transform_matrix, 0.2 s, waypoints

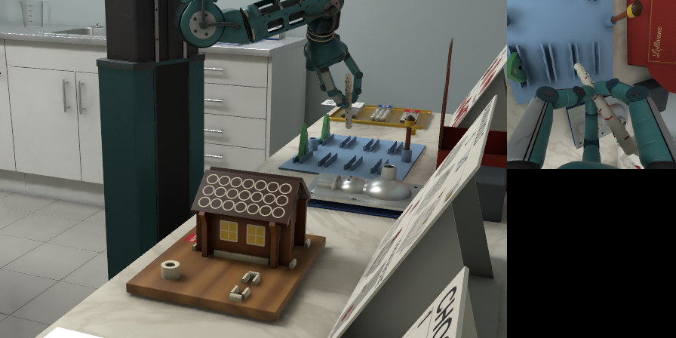R 234 242 963, 36 27 -89, 89 -38 24, 5, tips 0 -4 146, 12 7 150, -12 7 150. Base. Camera 857 -1068 1234, -53 80 -29, 83 56 2
matrix: 0.275 0.892 0.359 0.234 0.882 -0.382 0.275 0.242 0.382 0.241 -0.892 0.963; gripper: 0.005; thumb: 0.000 -0.004 0.146; index: 0.012 0.007 0.150; middle: -0.012 0.007 0.150
base: 0.000 0.000 0.000

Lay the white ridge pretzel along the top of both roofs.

matrix: 0.452 0.817 0.358 0.275 0.776 -0.558 0.295 0.206 0.441 0.145 -0.886 0.968; gripper: 0.007; thumb: 0.000 0.002 0.142; index: -0.017 -0.006 0.129; middle: 0.017 -0.006 0.129
